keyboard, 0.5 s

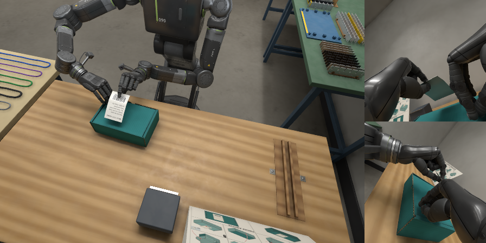R -284 666 583, 41 88 -22, 77 -47 -43, 0, tips 13 45 122, 22 51 126, 3 50 126, -12 50 122, -28 53 109. L -218 599 537, -28 31 -91, 1 95 32, 0, tips 15 -44 123, 16 -55 124, 6 -45 63, -10 -43 56, -22 -41 51. Base. Camera 762, 4 82 57, 100 -5 0

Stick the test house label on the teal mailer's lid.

R> r26
